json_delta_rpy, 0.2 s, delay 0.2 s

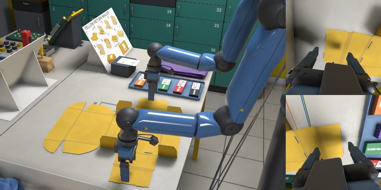R 471 -269 55, 0 7 -100, 0 -100 -7, 94. L 474 266 55, 0 -7 -100, 0 -100 7, 94. Base. Camera 285 1116 877, 14 -85 -51, -98 -18 2

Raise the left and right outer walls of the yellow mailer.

{"right": {"position": {"x": 1.0, "y": 1.3, "z": -16.7}}, "left": {"position": {"x": -1.3, "y": 0.6, "z": -16.7}}}
